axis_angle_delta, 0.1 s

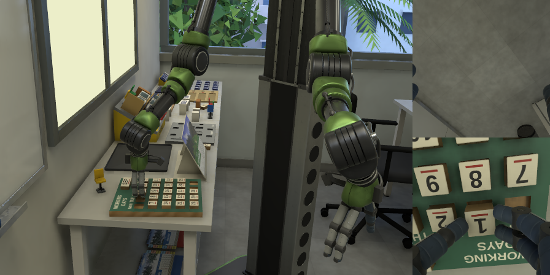R 461 -170 55, 0 0 -100, 65 76 0, 25, tips 0 -22 145, 12 20 147, -12 21 146. L 442 594 234, 0 0 -100, -100 0 0, 126, tips 0 75 145, 12 -74 147, -12 -74 147. Base. Camera 1198 956 720, -64 -69 -33, -74 67 3

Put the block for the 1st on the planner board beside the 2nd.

right position: 0.0 0.0 -0.9; rotation: 0.35 -0.53 -0.77 0.1; gripper: 1.0; thumb: 0.0 1.0 -0.3; index: 0.0 -1.0 -0.3; middle: 0.0 -0.9 -0.3
left position: 0.0 0.0 0.0
base: 0.0 0.0 0.0
